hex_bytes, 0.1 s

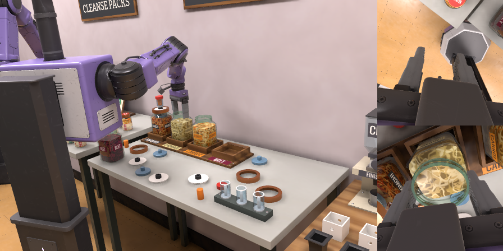R -79 446 1591, 0 100 0, 57 0 -82, 79. L -634 331 1508, 0 100 0, 94 0 -34, 46. Base. Camera 593, -3 30 95, 100 9 0

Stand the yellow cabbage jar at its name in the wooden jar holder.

800800800800800800011800800800800800800822800800800
